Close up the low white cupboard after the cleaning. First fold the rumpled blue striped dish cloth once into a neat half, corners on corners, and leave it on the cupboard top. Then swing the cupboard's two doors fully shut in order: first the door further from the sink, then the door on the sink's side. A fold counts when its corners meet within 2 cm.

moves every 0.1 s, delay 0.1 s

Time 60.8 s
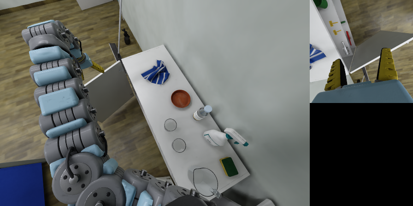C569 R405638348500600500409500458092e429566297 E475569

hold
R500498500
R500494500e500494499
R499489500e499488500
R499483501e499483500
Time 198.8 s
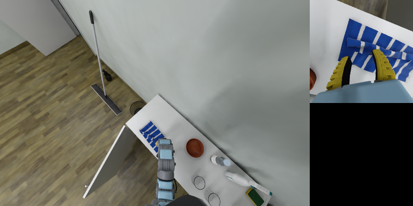C569 R514746252499600500403499523059e512674195 E475569

R502501502500518500500
R501501501500518500500
R501501501500518500500
R501501501500518499500
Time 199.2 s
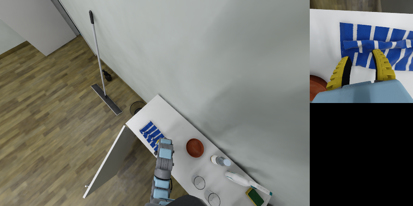C569 R514746252499600500413499549059e506674196 E475569

R501501502500517499500
R501503502500514500500
R502507503500511500500
R501512501500506500500
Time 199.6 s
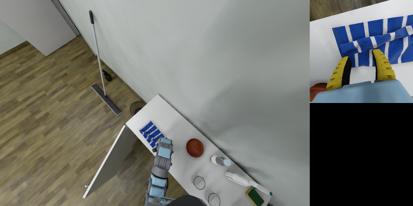C569 R515747253499600500427499569059e500674198 E475569

R497513498
R493509492
R490503489
R488501489
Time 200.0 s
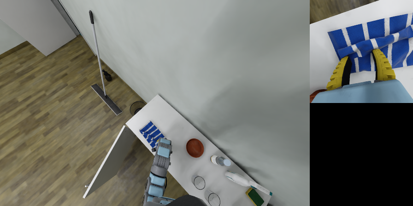C569 R513752252499600500430499571059e498675199 E475569

R489500490
R489500490
R488500489
R488500489
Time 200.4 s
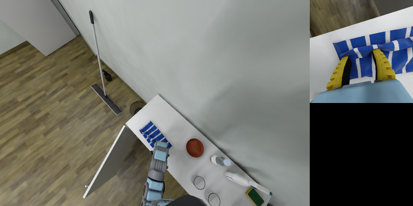C569 R509752248500600500429499571059e496674193 E475569

R490500490
R494501494
hold
hold
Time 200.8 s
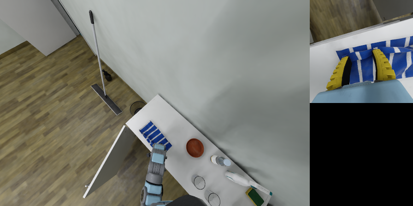C569 R505752244500600500429499571059e494672189 E475569

hold
hold
hold
R495500496
R491500491
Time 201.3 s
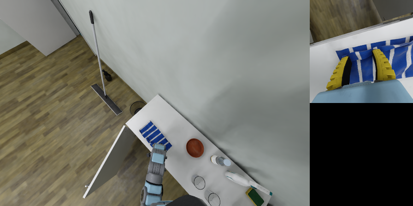C569 R504752244499600500429499571059e494672189 E475569

R490500489
R490500491
R489500492
R490500491
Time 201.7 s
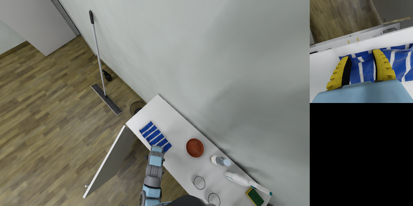C569 R500752240499600500429499571059e492670186 E475569

R490500490
R489499490
R490496492
R491491493
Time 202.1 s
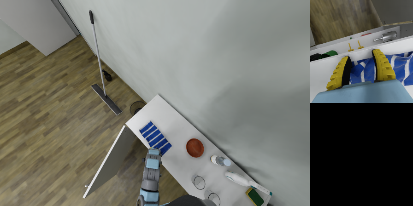C569 R496752235499600500429499571059e489667182 E475569

R491485496
R491481498
R489482501
R485487504
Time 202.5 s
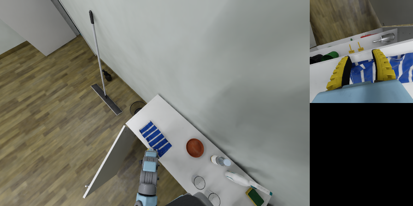C569 R492746233499600501429499571059e488660180 E475569

R488493505
R495497503
hold
R500500500
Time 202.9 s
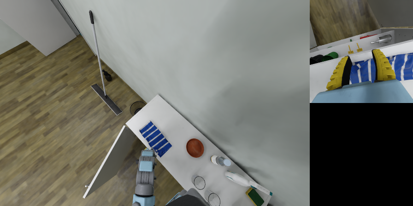C569 R487742234499600500429499571059e485657181 E475569

hold
hold
R502500501500499500487
R512501508500496500500
R523502516500492500469
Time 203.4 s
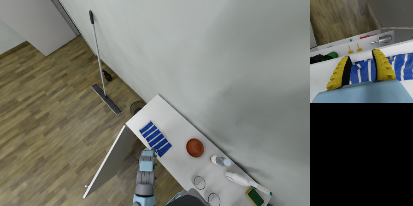C569 R488742235499600500428499570056e486657181 E475569

R527502518500491500500
R526502517500491500500
R525502516500491500500
R525502516500491499483
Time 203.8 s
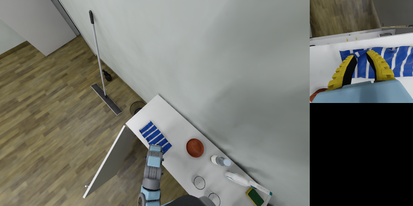C569 R498743242499600500421499561029e491665186 E475569

R525503517500491499500
R525504516500490500500
R521509512500492500500
R512518505
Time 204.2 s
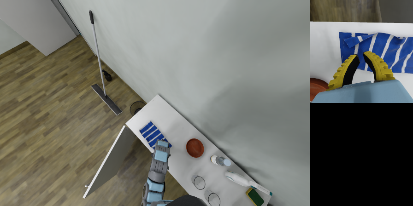C569 R510745250499600500412499547014e496671194 E475569

R503520499
R499515494
R497508490
R496503486
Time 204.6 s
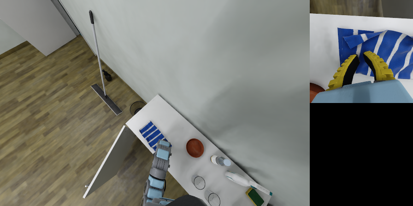C569 R512752249499600500411499546014e497674196 E475569

R495501485
R495501485
R496500484
R496500484
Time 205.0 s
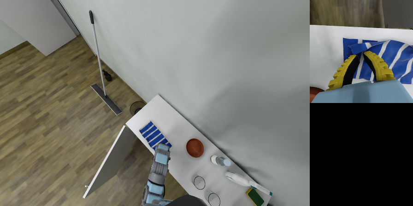C569 R510753243499600501411499546014e496673190 E475569

R496500486
R496500487
R497500486
R496500485
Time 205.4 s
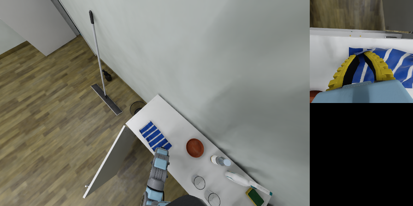C569 R508753236499600501411499546014e494671183 E475569

R496500484
R496500485
R496500486
R496500486
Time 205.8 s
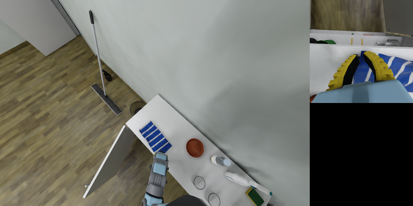C569 R507753230499600500411499546014e493668177 E475569

R496500485
R497499488
hold
R499500499
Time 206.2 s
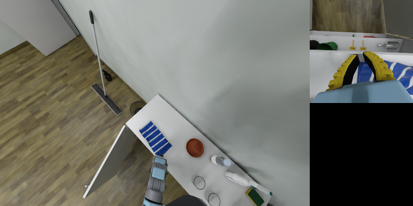C569 R505752224500600501411499546014e492666172 E475569

hold
hold
R500498500500504500505
R501496499500508500517
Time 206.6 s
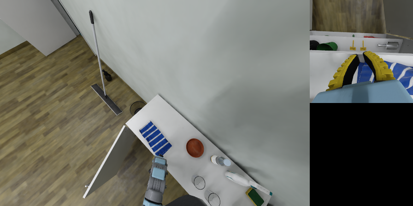C569 R505752224499600501412499547015e492665172 E475569

R501495499499512500500
R502496499499514499507
R502498499500514499500
R502502498500513500500
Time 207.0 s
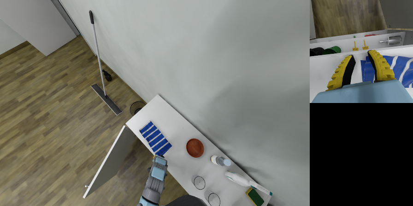C569 R506750223500600500422500562039e487663174 E475569

R501505499500509500500
R501507500500504500500
hold
hold
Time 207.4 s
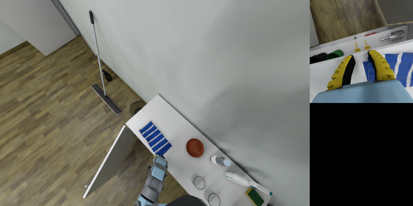C569 R506753223500600500429500571039e484664175 E475569

R501500500
hold
hold
hold
R500503500
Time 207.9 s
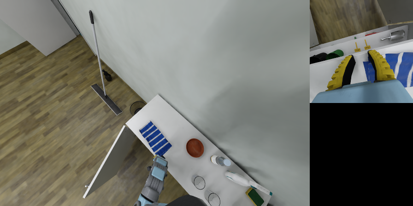C569 R506753223500600500429500571039e484664175 E475569

R500506500
R500505501
R501504500
R503503499
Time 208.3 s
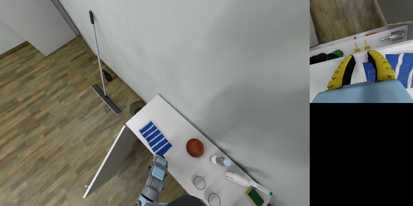C569 R506754223499600500429499571039e485665175 E475569

R505502498
R507501497
R508501496
R508502496
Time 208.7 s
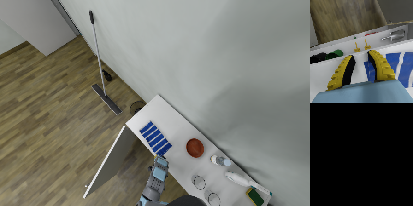C569 R508754222499600501429499570039e486666174 E475569

R507502497
R505502498
hold
hold
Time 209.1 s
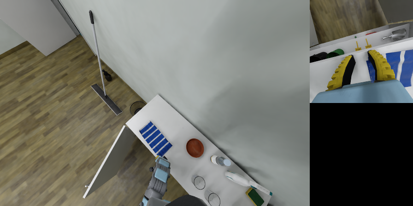C569 R510754221499600501429499571039e488667173 E475569

hold
R500491500
R500483500
R497486502e495490503
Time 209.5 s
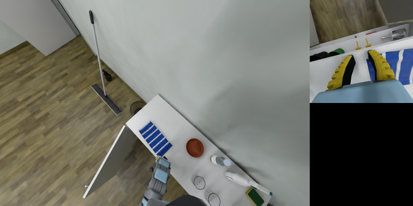C569 R510751221500600501429499571039e488666173 E475569

R494491503e492489505
R493491504
R494491503
R490494504
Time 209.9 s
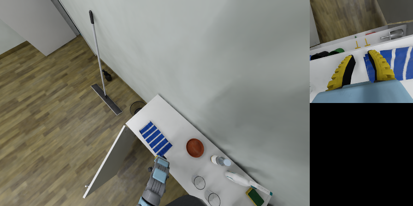C569 R508746222500600500429500571039e486661174 E475569

R484497506
R480498508
R480498508
R478498509
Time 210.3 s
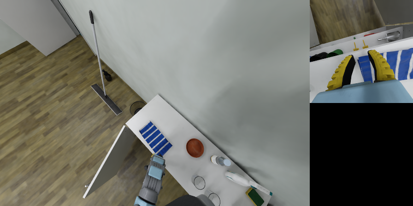C569 R501744226500600500429500570039e484655176 E475569

R469497515e493496508
R460497522e502507507
R459498526e505519512
R460499530e497520520
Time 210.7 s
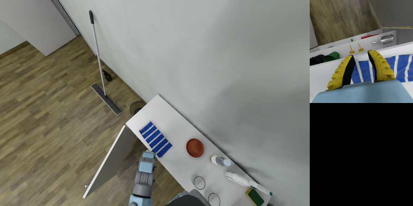C569 R486743233501600500429500571039e481654180 E475569

R463500532e485515527
R463500534500501501500e478511532
R464501534
R464501534499500500500
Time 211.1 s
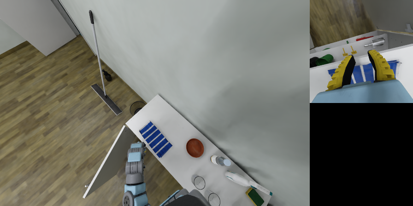C569 R469743247501600500430500571039e475660191 E475569

R465500534
R466500533
R472500529
R478500522
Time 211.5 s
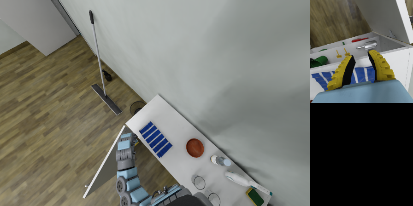C569 R454744261502600499429502571039e465663206 E475569

R488500513
hold
hold
hold
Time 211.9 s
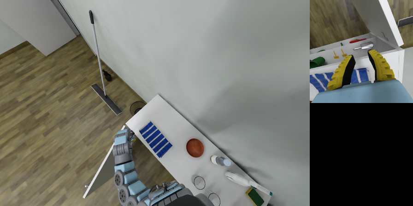C569 R449743266501600499429501571039e462663213 E475569

R512501510500500501489
R524501521500500501472
R533501530
R534501532500500500475
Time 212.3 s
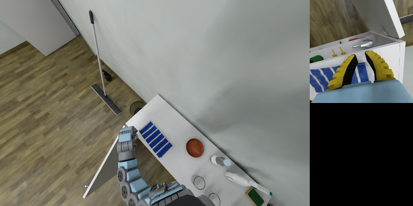C569 R456744272500600499429500571016e464665216 E475569

R534504531501500500500
R528508525
R516516515
R504520506
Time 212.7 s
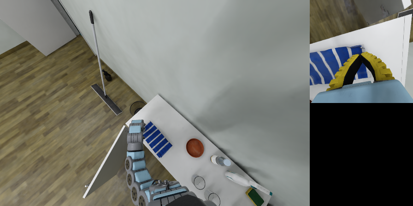C569 R469747284500600500429500571000e472669227 E475569

R495515498
R490507493
R487502491
R487500492
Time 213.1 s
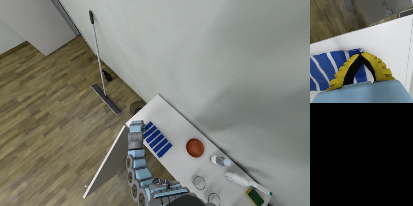C569 R467753283500600500429500571000e472672229 E475569

R487500492
R487500492
R487500491
R488500492
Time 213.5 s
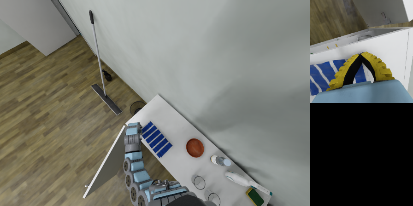C569 R461753279500600500429500571000e469671225 E475569

R488501491
R487499491
R486493490
R483486489
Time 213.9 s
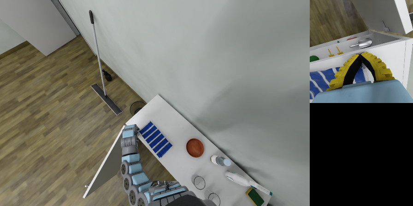C569 R456752275500600500429500571000e467669222 E475569

R479483488
R475483488
R475485490
R477489492
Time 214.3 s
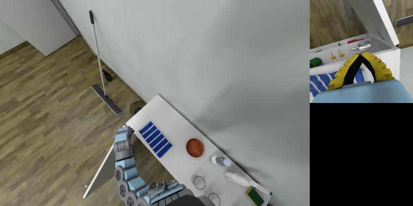C569 R446745270500600500430499571000e461664217 E475569

R486494496
hold
hold
hold
E498500
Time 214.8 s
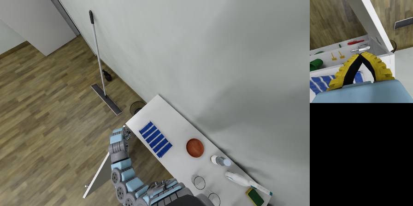C569 R441742268500600500429500571000e458662216 E475569

E481500
E452500
E419500
E395500
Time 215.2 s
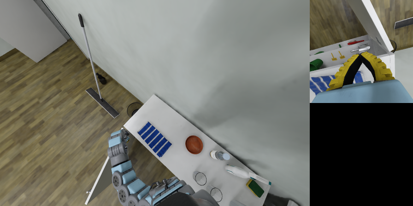C569 R438742262500600500422500562000e461662211 E468569

E389500
E402500
E433500
hold
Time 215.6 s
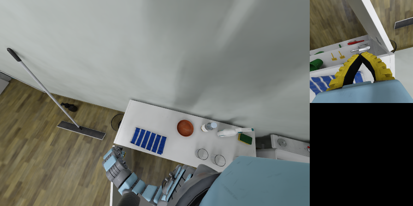C569 R433742233500600500402500522000e475662197 E443569

hold
hold
hold
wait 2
R494499488
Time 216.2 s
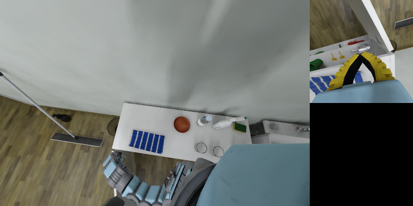C569 R433742227500600500401500514000e478662196 E438569

R488497475
R483495464
R481494458
R479494453
